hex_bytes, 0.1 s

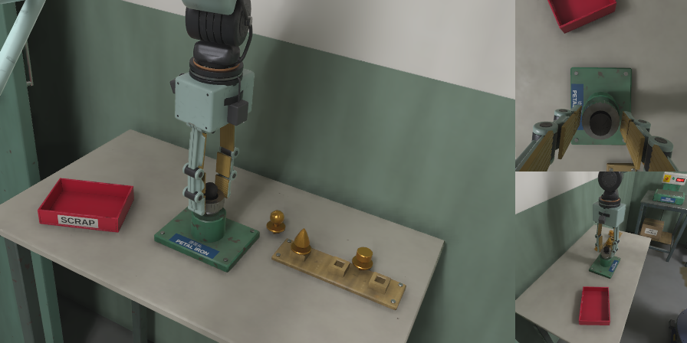R -39 599 879, 0 100 0, 58 0 82, 65. Camera 713, 4 53 85, 100 -8 0

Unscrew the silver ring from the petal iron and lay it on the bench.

7FC8018008008018DFDBF
